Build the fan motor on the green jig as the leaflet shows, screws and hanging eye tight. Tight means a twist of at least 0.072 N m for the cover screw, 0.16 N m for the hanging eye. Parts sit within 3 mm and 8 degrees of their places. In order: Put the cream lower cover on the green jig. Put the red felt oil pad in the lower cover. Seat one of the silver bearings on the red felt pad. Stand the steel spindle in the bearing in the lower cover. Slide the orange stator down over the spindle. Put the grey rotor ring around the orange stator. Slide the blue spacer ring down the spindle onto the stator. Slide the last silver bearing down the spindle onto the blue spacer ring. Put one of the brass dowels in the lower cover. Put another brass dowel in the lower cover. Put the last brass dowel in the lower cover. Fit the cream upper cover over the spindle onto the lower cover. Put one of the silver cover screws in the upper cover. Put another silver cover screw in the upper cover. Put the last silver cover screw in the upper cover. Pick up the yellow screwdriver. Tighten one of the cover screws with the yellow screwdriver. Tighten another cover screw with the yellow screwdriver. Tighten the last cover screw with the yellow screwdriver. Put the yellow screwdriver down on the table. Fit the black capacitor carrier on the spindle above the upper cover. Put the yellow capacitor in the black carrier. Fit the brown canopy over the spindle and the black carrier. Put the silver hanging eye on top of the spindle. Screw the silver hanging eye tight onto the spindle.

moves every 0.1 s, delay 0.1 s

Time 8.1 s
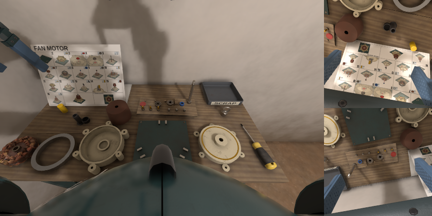C548 R489504324500600501400500500110e543470276 L411543321508595530401505509110e371504240 E500549

L511537522516508495500
L517536522519509494500
L523530522522510494500
L528522522525512495500
L530510522527513497500
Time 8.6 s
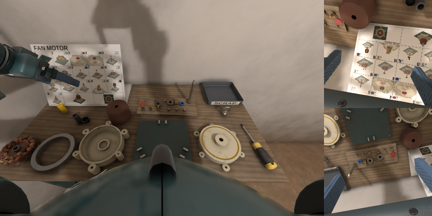C548 R489504324500600500400500500110e543470276 L421560332524577559404508528110e365529239 E500549

L530497521530513500500e500535498
L528485521532513504500e500531500
L525474520534514508500e502523504
L523468518536515512500e501515503
L523465513536516515500e502508506
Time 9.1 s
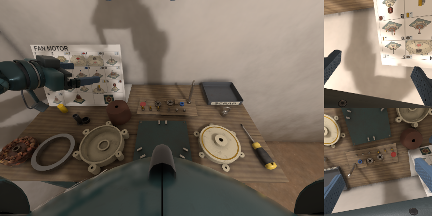C548 R489505324500600500400500500110e543470276 L434553342537541584414480547110e366541240 E500549

L525464507536516519500e501503507
L528466500537517521500e501500507
L532470492537518522500e500499505
L534477485535519523500e501497507
L536485478534520525500
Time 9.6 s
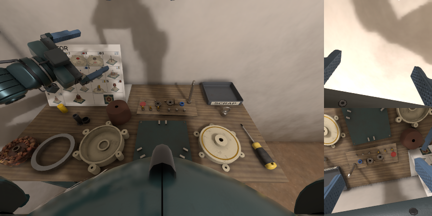C548 R489505324500600501400500500110e543470276 L452534341560498580452419534110e366542244 E500549

L536494472533521527500
L536504468531521527500
L533512465530522527500
L529522463528523528500
L523532463526523529500
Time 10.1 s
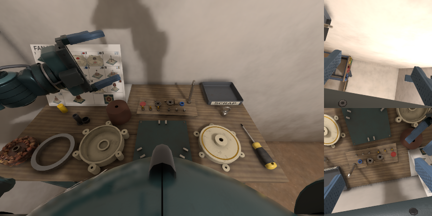C548 R489504324500600501400500500110e543470276 L470537324588498547504401487110e366540246 E500549

L516539465524522529500
L509543468522521529500
L502546471521521529500e500495504
L495548474519521528500e500493504
L488548478517520528500e499494502
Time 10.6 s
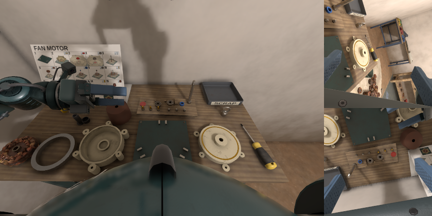C548 R489505324500600500400500500110e543470276 L474560308593534517537428441110e366538248 E500549

L482547482515518528500e500497502
L477544487513516527500e500496503
L474540490512515525500e500495502
L472536493511514524500e500496502
L470532495509513523500e500497502
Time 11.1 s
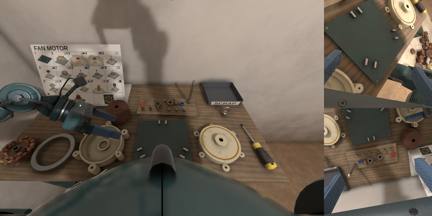C548 R489504324500600501400500500110e543470276 L462583301570571506541466415110e366536248 E500549

L470528498507511521500e499497502
L470523500506510520500e500497502
L472519500506509518500e500498501
L474516501505507516500e500499501
L478512502504506513500e500499502
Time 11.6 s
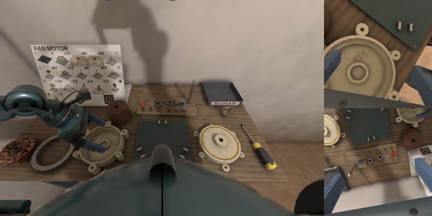C548 R489505324500600500400500500110e543470276 L447595301543590506533491406110e366535248 E500549

L481509502503505511500e500499501
L484506501502504509500e499498501
L488504501502502507500e500498500
L493503501501501505500
L497502500
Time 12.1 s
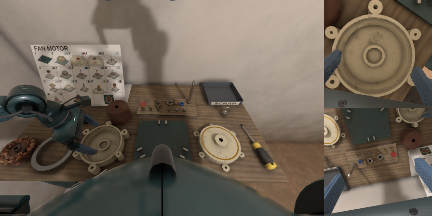C548 R489505324500600500400500500110e543470276 L440598302529595508529500404110e366534248 E500549

hold
hold
hold
L501509502500500500460
L503520503500500500460
L504530504500500500460
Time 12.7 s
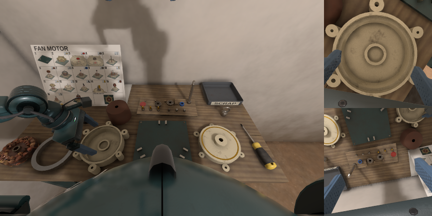C548 R489505324500600501400500500110e543470276 L439601303528596508528500404104e367535251 E500549

L504535505501500500467
L502532504
L501523501500500500500
L500512500
hold
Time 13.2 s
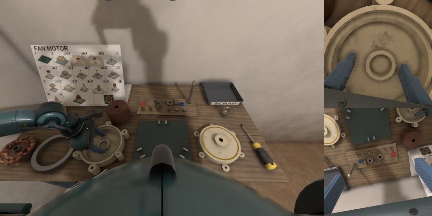C548 R489505324500600501400500500110e543470276 L441616304529595508528500404067e368538256 E500549

hold
hold
R500500500500500500460 L500500500500500500460
R500500500500500500460 L500500500500500500460
R500500500500500500460 L500500500500500500460
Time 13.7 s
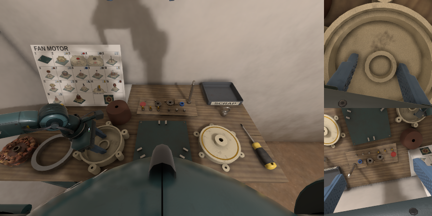C548 R489505324500600500400500500101e543470276 L441616304529595508528500404057e368538256 E500549

R500500500500500500460 L499500501500500500460
R500500500500500500460 L499500501500500500490
R500500500500500500465 L500500500500500500490
L500500500500500500490
hold
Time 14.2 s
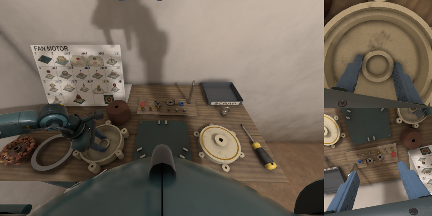C548 R489505324500600501400500500052e543470276 L441616304529595508528500404047e368538256 E500549

hold
hold
R499504501500503500500 L500494500
R498510504499509500500 L500484500
R497520507498517500500e502508510 L502467501
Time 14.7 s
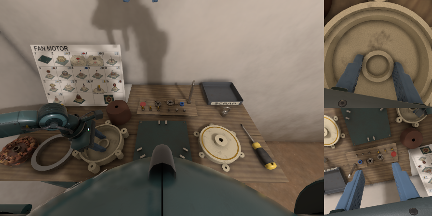C548 R489506324500600500400500503044e543470276 L441615304528596508528500404047e368538256 E500549

R495530510498526501500e503510513 L505449501e498487493
R494537512498532501500e503511516 L515449501e501486505
R493540513497535501500e501512515 L530462502e508489525
R493542515497536502500e502514517 L546480504e517492546
R493543516498537502500e503516518 L557494506e528494561
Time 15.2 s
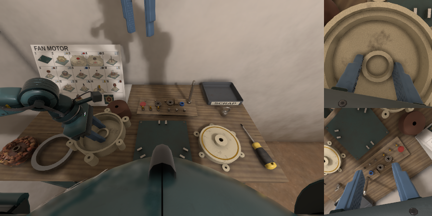C548 R486523330497600496415500553044e544475283 L450594305528596508528500404047e369533258 E500549

R493541515498537502500e503516517 L563503505500499500500e538497566
R493541514499537502500e502516516 L564506504e546500565
R493541515499537503500e502515515 L564505505501499500500e552502559
R493541515499537503500e501516514 L565505506e558503552
R493541515500536503500e500517514 L560510505e556507542
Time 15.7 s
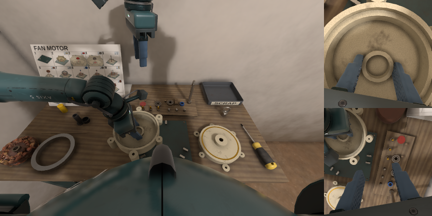C548 R482545339490599497467500594044e545483291 L483596306528596508529500404047e390532291 E500549

R492541515500537503500e500519514 L550520504e550513530
R492541516501537503500e499520514 L534526503
R492541516501537503500e499523515 L517527502
R493541516501537503500e499525515 L505520501
R493541516502537503500e497527514
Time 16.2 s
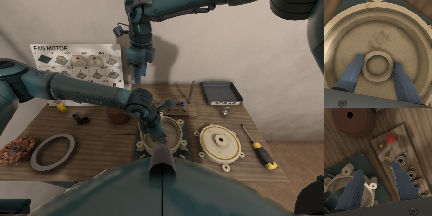C548 R478569348485599506539500592044e544497301 L503608307529595508529500404046e412539305 E500549

R494541516503537502500e495528513
R494541516503537502500e492531512 L499499500
R494541516503537502500e489533510
R494541516503537502500e488537508
R495541515503534502500e484539507
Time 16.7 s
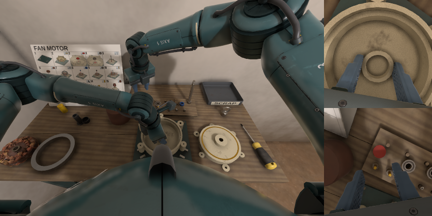C548 R474591357490598519588499547044e539514307 L502609307529595508529500404046e412540305 E500549

R496543514503531501500e485542503
R498540510502524501500e487540502
R499531505501514501500e495533501
R500519501501505500500e498521501
R500509500e498508500
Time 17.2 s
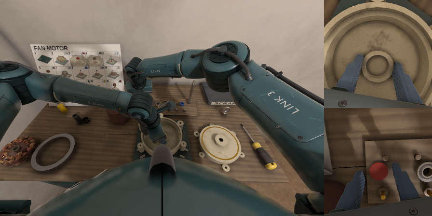C548 R473609361497597524599500514044e534533308 L502609307529595508529500404046e412540305 E500549

Re501502500
hold
hold
hold
L501500496501502501500
L502502492502504501500
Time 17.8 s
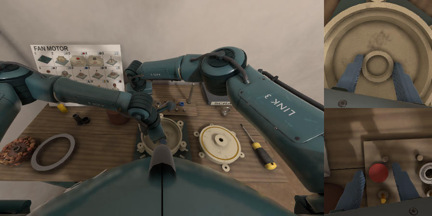C548 R473610361497597525599500514044e534534308 L502609307529595508529500404046e412540305 E500549

L502505493
L501508497500502500500
L500512499
L500513499
L499512499
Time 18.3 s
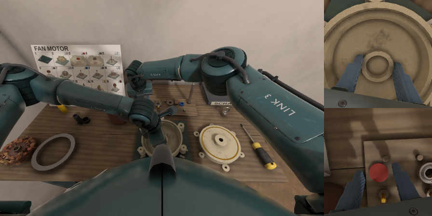C548 R473610362497597525599500514044e534534308 L503612306528595510525503403046e414541306 E500549

hold
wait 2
L500507499
L500501499
L500495499
L500490499
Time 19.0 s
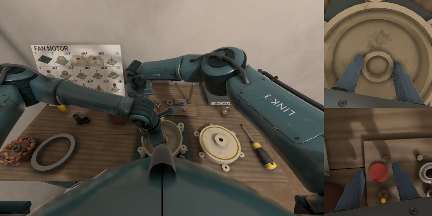C548 R473610361497597525599500514044e534534308 L503611305528595510525503403046e414541306 E500549

hold
L500495500
hold
L500498500
hold
L500500500499500504500
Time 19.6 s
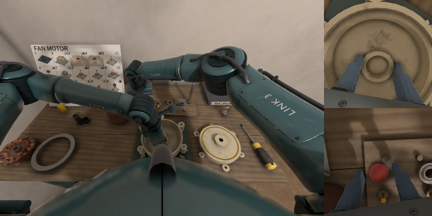C548 R473610361497597525599500514044e534533308 L503609305528596508525501403046e413540306 E500549

L500502500497501508500
L501505500497501507500
L500508500499501503500
L499511499
L499512499
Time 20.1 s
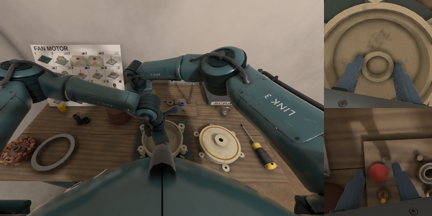C548 R473610361497597525599500514044e534534308 L503612305520598505524500403047e418540307 E500549

L499510499
hold
hold
L499504499
L499498499
L499492499
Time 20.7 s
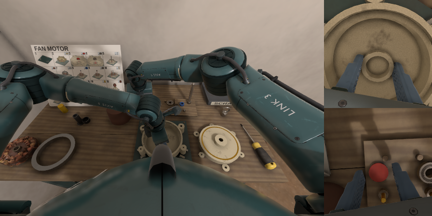C548 R473610361497597525599500514044e534534308 L503612305521598505524500403046e418541307 E500549

L500488499
L500490500
L500495500e501495500
Le501497500
hold
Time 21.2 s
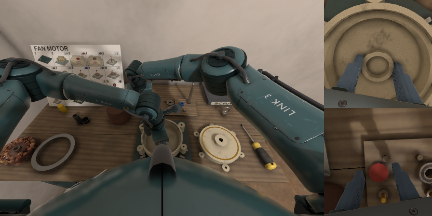C548 R473610361497597524599500514044e534534308 L503610305520598505523501403046e418539307 E500549

L500500499500500501500
L500500500500500505500
L500502500501500508500
L500505500501500506500
L500509501500500503500
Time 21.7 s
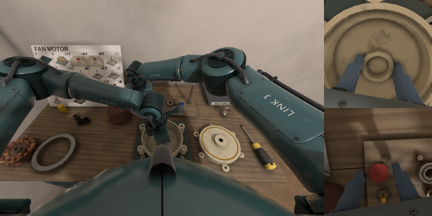C548 R473610361497597525599500514044e534534308 L503611305512599506523503403046e423538309 E500549

L500511500
L500512500
L500510500
hold
hold
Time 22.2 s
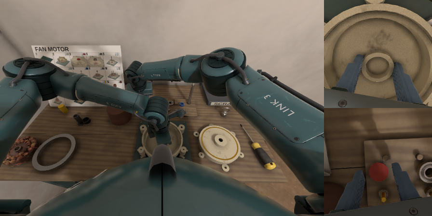C548 R473610362497597525599500514044e534534308 L503613305510599508523505403046e424539310 E500549

hold
L500503500
L500498500
L500492500
L500488500
L500490500
